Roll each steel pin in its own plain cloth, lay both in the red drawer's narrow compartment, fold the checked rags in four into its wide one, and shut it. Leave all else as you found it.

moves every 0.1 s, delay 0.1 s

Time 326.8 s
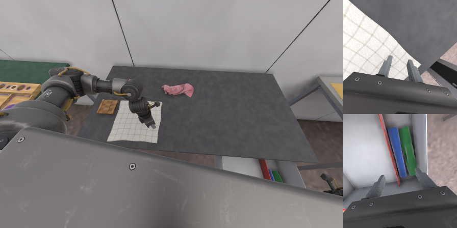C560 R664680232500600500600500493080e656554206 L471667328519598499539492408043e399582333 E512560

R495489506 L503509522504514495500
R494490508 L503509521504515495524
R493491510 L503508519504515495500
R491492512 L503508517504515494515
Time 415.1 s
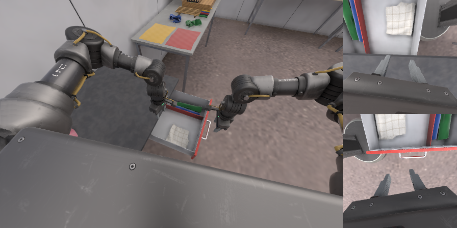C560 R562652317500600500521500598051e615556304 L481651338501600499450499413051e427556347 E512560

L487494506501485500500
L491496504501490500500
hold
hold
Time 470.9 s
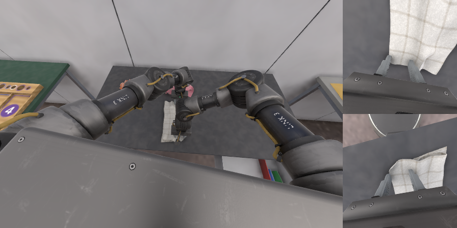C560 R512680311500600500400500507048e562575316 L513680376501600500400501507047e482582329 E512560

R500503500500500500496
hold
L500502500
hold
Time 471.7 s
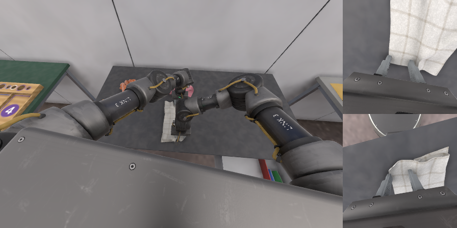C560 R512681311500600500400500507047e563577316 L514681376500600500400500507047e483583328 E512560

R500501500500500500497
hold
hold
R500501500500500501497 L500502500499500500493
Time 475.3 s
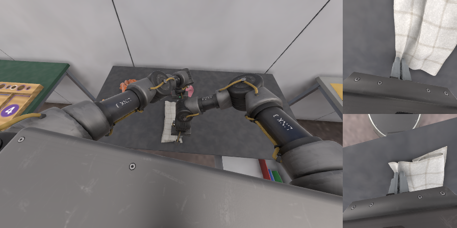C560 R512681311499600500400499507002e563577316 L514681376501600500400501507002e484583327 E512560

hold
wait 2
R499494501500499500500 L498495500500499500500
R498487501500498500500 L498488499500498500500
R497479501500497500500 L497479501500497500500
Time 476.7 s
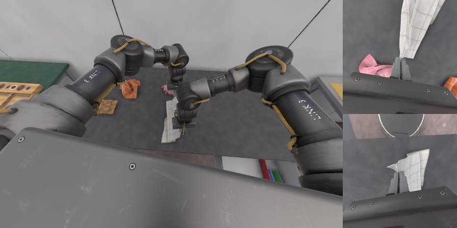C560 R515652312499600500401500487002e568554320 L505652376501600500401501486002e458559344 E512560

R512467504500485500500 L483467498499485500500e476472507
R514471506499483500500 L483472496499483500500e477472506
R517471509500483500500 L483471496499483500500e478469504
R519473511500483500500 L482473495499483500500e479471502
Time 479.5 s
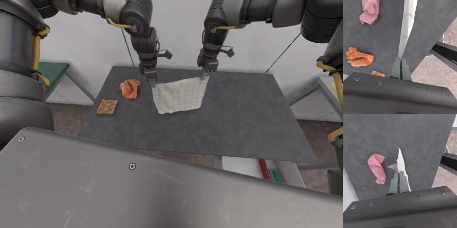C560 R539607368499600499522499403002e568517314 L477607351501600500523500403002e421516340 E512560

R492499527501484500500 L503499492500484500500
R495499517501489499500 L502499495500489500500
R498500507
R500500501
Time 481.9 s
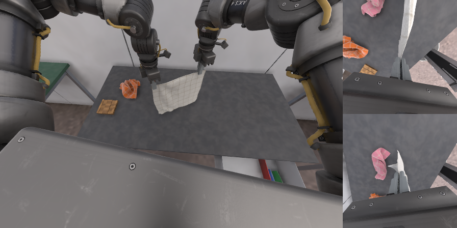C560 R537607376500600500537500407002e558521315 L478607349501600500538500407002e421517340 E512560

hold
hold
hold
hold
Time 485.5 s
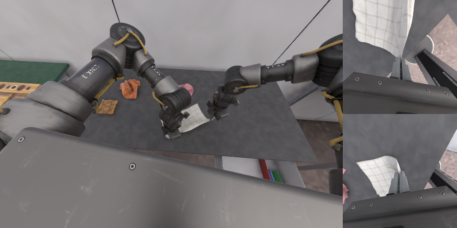C560 R557651329499600500537500407002e602543311 L499650302501600500538500407002e463554343 E512560

hold
R500499500
hold
hold
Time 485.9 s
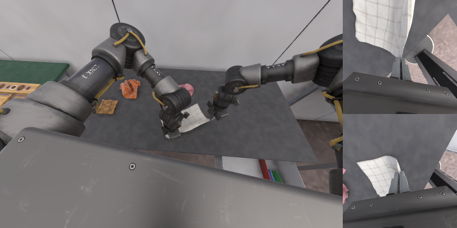C560 R557650329499600500537500407002e603543311 L499650302501600500538500407002e463554343 E512560

hold
R498501506 L497500506
R495501513 L495501513
R493502518 L493502518
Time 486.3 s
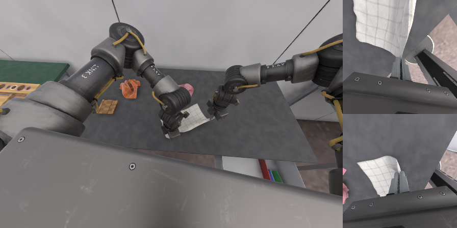C560 R556651331499600500537500407002e601543312 L498650305501600500538500407002e461553344 E512560

R492503520 L492503520
R492506521 L491506522e480500504
R491510523 L491510524e480503503
R491514524 L492514524e481505503
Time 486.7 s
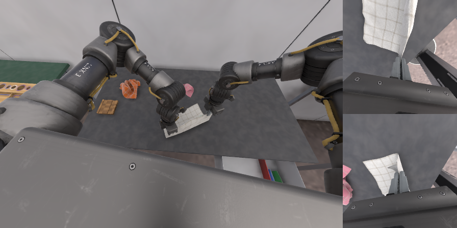C560 R554653339499600500537500407002e596546314 L495653313501600500538500407002e453554346 E512560

R492516524 L492517523
R493516521 L492517521
R494515518 L494515518
R495515515 L496514515
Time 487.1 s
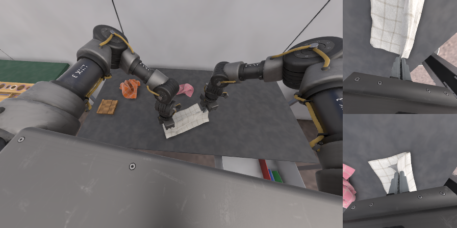C560 R551659347499600500537500407002e589551316 L493659321501600500537499407002e447557346 E512560

R496515514 L496514514
R496515513 L495516513
R495517513 L495517513
R495520514 L495521514
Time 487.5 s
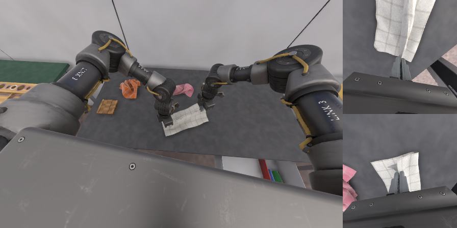C560 R549665353499600500537500407002e583557318 L491665327501600500537499407002e443561346 E512560

R494524514 L494524514
R494525513 L494525513
R494524511 L494524511
R496520508 L497520508
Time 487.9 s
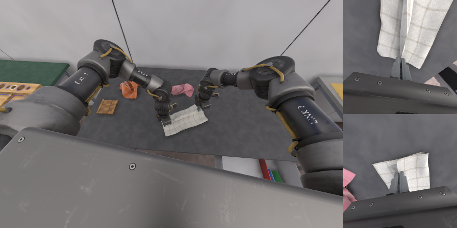C560 R547674358499600500537500407002e574566318 L489674332501600500538499407002e441568345 E512560

R498515505 L498515505e502508498
R499511503 L500510503
R500508501 L500507501
L500505500
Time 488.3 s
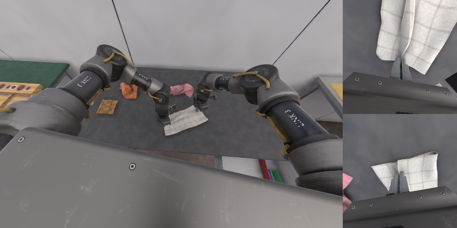C560 R546680359499600500537500407002e571571317 L488679333501600500538500407002e441571345 E512560

R500501501
hold
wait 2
R500502500 L500503500
R499504500500500500515 L500505501500500500515
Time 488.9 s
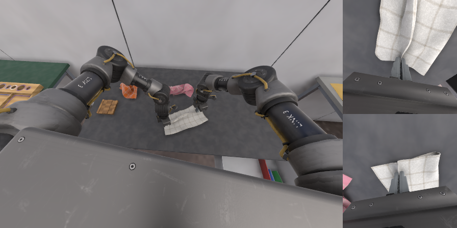C560 R546680360499600500537500407002e570571317 L488680333501600500538500407002e441571345 E512560

R499504501500500500506 L499505502500500500506
R499502503500500500511 L498503503500500500511
R499501504 L498503504
R498501505500499500513 L497503505500500501513
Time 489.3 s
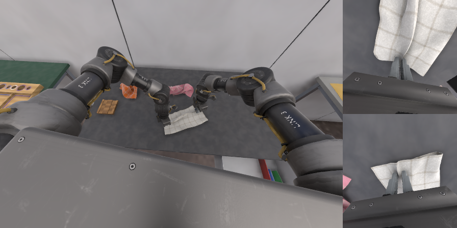C560 R546681361499600500537500407006e569572317 L488680334501600500537500407007e441572345 E512560

R498501505 L497503505
R498501505500500500507 L497503505500500500507
R498501504 L497503505
R498501504500500500507 L497503505500500500507
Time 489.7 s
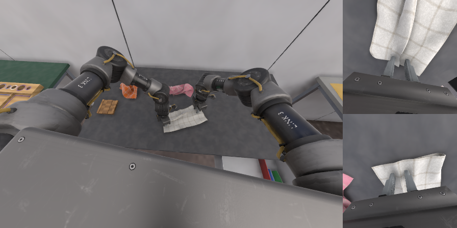C560 R545681362499600500537500407026e566573317 L487680336501600500537500407026e440571345 E512560

R498501504 L497503505
R498501505500500500506 L497503505499500500507
R498501505 L497503505
R498501505500500500507 L497503504500499500506
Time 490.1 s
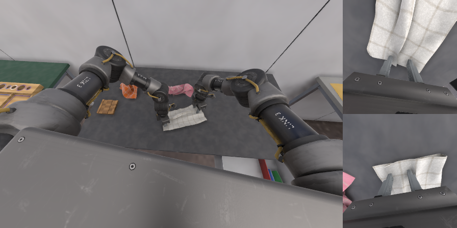C560 R544681364499600500537500407039e564574317 L486680337501600500537500407040e439571345 E512560

R498501505 L497503505
R499501504 L497503504
L498503503
hold
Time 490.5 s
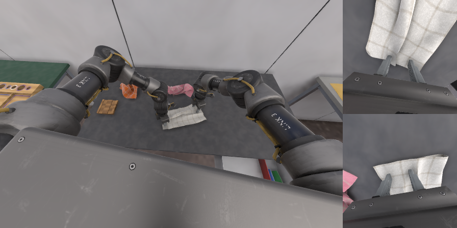C560 R544681365499600500537500407046e562575317 L486680338501600501538500407045e439571345 E512560

R499501501
hold
hold
hold
R500492501500500500504 L499494501499500500505
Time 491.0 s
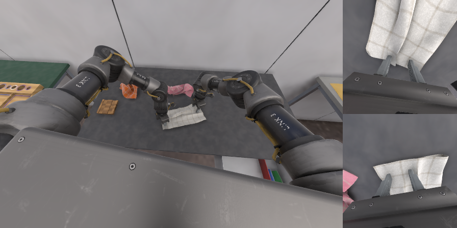C560 R544681365499600500537500407046e562575317 L486680339501600501538500407045e439571345 E512560

R500484500500500500505 L499485501
R502477499 L500479499
R502477496 L502477495
R503476494 L503477494e502482503
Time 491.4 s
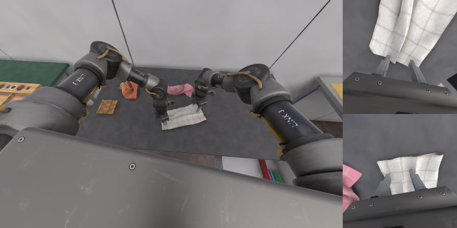C560 R544674364500600500537500407051e567567318 L486674338501600500538500407050e438566345 E512560

R502479494 L503478495
R502486497 L502486497
R501494499
L499500500
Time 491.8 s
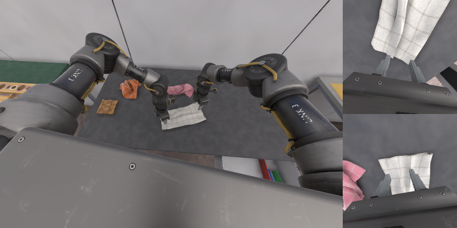C560 R545668363499600500537501407051e571562319 L486668336501600500538500407050e438562347 E512560

hold
hold
hold
R500501499
hold
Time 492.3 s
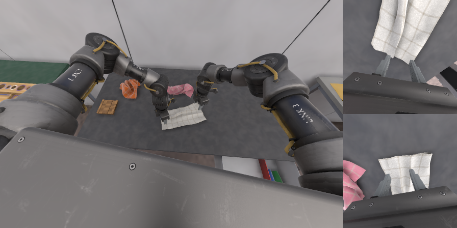C560 R545668363499600500537500407051e571562319 L486668336501600500538499407050e438562346 E512560

hold
hold
R502500495500508500503 L502499498500508500504
R503500490500515500505 L503499496500515500506
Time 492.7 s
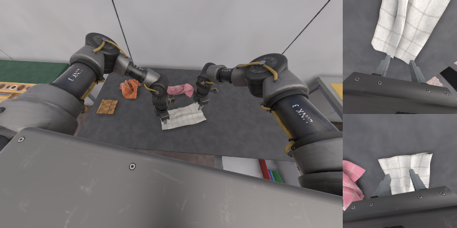C560 R545668362499600500535500406052e572562319 L487668336501600500535499406050e438562346 E512560

R504500487500519500500 L505500496500520500500
R505500487500520500500 L505500496500520500507
R504500488499520500500 L505500497500520500500
R503500489499520500505 L504500497500519500500
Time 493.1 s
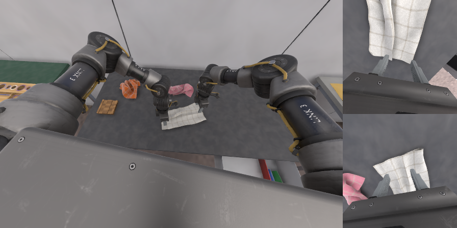C560 R546668358500600500509500400056e578563318 L488668335501600499509499400058e440561346 E512560

R501500489500519500500 L504500497501519500500e511494500
R502500489500520500500 L504500497501520500504e510495500
R502500490500520500500 L505499497500520500500e504499500
R502500491500520500504 L505500498500520500503e501507499
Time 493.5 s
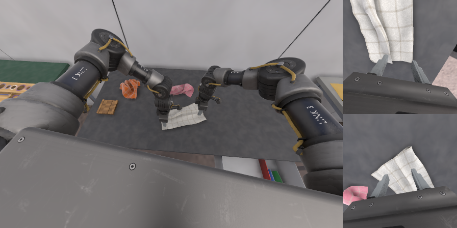C560 R547668354499600500482500402061e583564317 L490668334501600500482500402062e444559346 E512560

R500500492500519500500 L505500499500519500500e503505499
R499500492500519500500 L504501499500519500500
R499500493500519500500 L505500499500519500500
R499501493499519500503 L506501499500520500500
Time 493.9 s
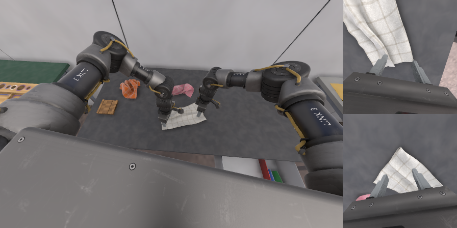C560 R547668350500600500457500410065e586566316 L492668333501600500458500409065e445560346 E512560

R497502493499519500500 L507501500500520500500
R497503493500519500500 L507502500500519500504
R495503494500519500500 L507502500501518500500e506503499
R495503494500519500503 L507503500501519500505
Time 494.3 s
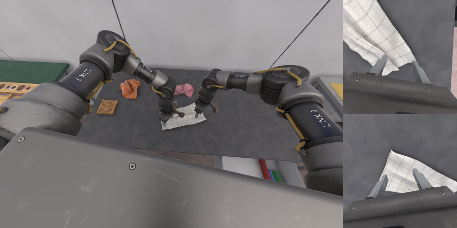C560 R546669348499600500435500424068e587569315 L495669333500600500436500424065e448560346 E512560

R494504494500519500500 L507504500500519500500e505508498
R494505494500519500500 L507505501500519500507e504510498
R494505496500519500500 L507505501500519500500
R493505496500519500503 L507506501500519500506
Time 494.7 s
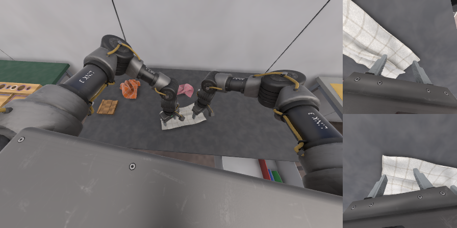C560 R543671346499600500418499443071e586572314 L497671334500600500418500443072e450563345 E512560

R494506496500519500500 L506506501500519500500
R495507497500520500500 L505506501500519500500
R497507498500520500500 L503506501500519499500e501505499
R497507499500518500500 L502507501500518499500e499512498
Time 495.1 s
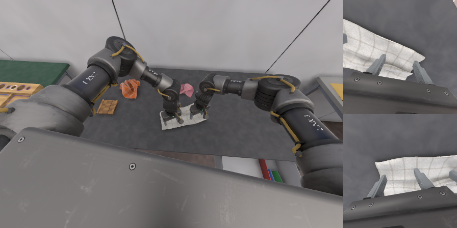C560 R541673345499600500406499467074e585576313 L499673334500600500406500466074e453564345 E512560

R498510500500512500500 L501511501500512500500e497513498
R498514501 L500514502
R500515502 L499515502
R500512503 L499513503
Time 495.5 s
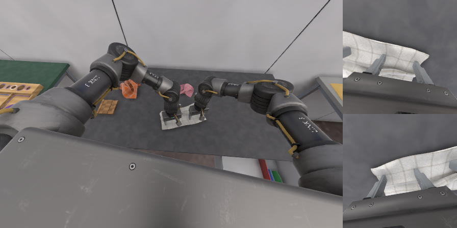C560 R541678345499600500403499477074e583580313 L499678335500600499403500476074e453569344 E512560

R499508505 L499508505
R497504507 L498504507
R497501511 L497501510
R496500512 L497500512
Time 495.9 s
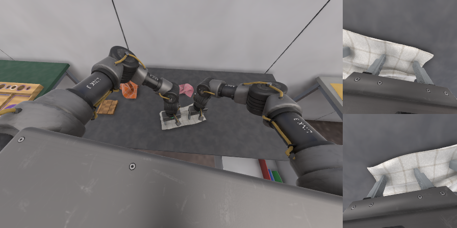C560 R540680348499600500403499477074e580581313 L499680337500600499403500476074e452571343 E512560

R497500513 L497500514
R497500513 L497500513e493503500
R497500514 L496500514e492505500
R496500514 L496500513e492505500
